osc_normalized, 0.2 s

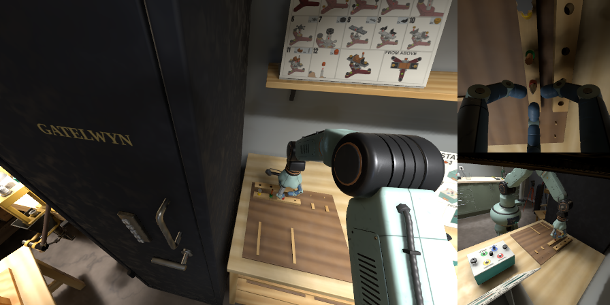R 564 71 918, 0 0 -100, 82 -57 0, 24, tips 0 -20 132, 17 10 133, -17 10 133. Base. Camera 53 227 1567, 74 15 -65, 20 -98 0

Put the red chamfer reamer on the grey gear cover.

[-0.004, -0.002, -0.095, 0.000, 0.000, 0.000, 0.64, 0.000, 0.000, 0.000, 0.000, 0.000, 0.000, -0.007, 0.000, 0.000, 0.000, 0.000, 0.000]
